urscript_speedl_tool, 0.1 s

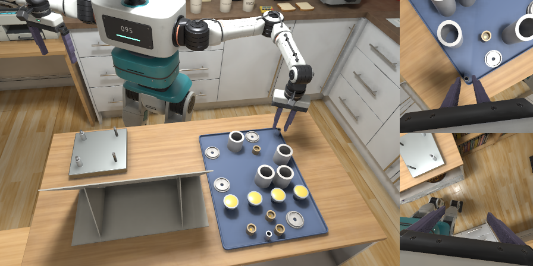R -529 605 916, 0 100 0, -94 0 35, 128. L 365 780 733, 0 100 0, -97 0 25, 34. Base. Camera 837, 3 75 66, 100 -5 0

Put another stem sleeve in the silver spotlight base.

speedl(in_tool([0.000, 0.000, 0.000, 0.00, 0.00, 0.00]), a=5) # right
rq_move(0) # right
speedl(in_tool([0.001, 0.000, 0.069, -0.01, -0.02, -0.04]), a=5) # left
rq_move(188) # left
set_base([0.000, 0.000, 0.00])
